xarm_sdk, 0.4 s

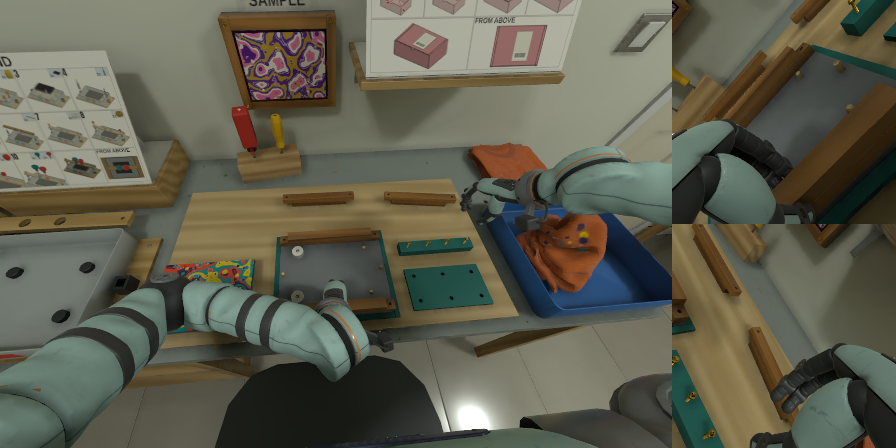R 421 -329 169, 0 0 -100, 94 34 0, 29, tips 13 18 104, 18 60 106, 4 60 105. L 287 -29 49, 1 -1 -100, -100 0 -1, 17, tips 13 -23 104, 18 -52 106, 4 -53 105. Base. Camera 124 -9 579, 58 -5 -81, -8 -100 1
right.set_servo_cartesian([421.3, -329.2, 169.4, 179.8, 0.2, 109.7])
right.set_gripper_position(303)
right.move_thumb(13.0, 18.5, 104.5)
right.move_index(18.3, 59.9, 105.6)
right.move_middle(3.7, 59.9, 105.3)
left.set_servo_cartesian([287.0, -29.2, 49.0, -179.4, -0.5, -89.9])
left.set_gripper_position(179)
left.move_thumb(12.8, -23.1, 104.4)
left.move_index(17.5, -52.3, 105.6)
left.move_middle(3.5, -53.1, 104.9)
base.move(0.0, 0.0, 0.0)

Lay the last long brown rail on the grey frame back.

right.set_servo_cartesian([417.0, -275.9, 158.6, 179.9, -1.8, 107.4])
right.set_gripper_position(615)
right.move_thumb(13.0, 2.9, 104.5)
right.move_index(17.8, 75.8, 105.7)
right.move_middle(3.7, 75.4, 105.3)
left.set_servo_cartesian([287.1, -29.0, 48.5, -179.4, -0.5, -89.9])
left.set_gripper_position(203)
left.move_thumb(12.7, -21.5, 104.6)
left.move_index(17.7, -54.0, 105.7)
left.move_middle(3.5, -54.7, 105.0)
base.move(0.0, 0.1, 0.0)
